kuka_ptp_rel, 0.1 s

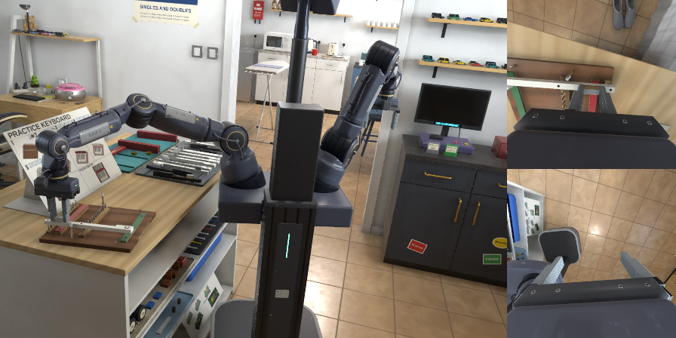R joints 32 -9 2 104 -18 75 -27, 285 -425 1108, 0 0 -100, 0 -100 0, 110. L joints 110 53 -50 44 54 82 28, -283 693 923, 0 0 -100, 15 99 0, 27. Torso joints 537. Base. Camera -1444 238 1544, 93 -8 -35, -6 -100 8

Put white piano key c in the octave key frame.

L: PTP_REL {A1 -0.11, A2 0.11, A3 0.07, A4 0.23, A5 0.01, A6 -0.29, A7 -0.07}
L: GRIP(0.0)
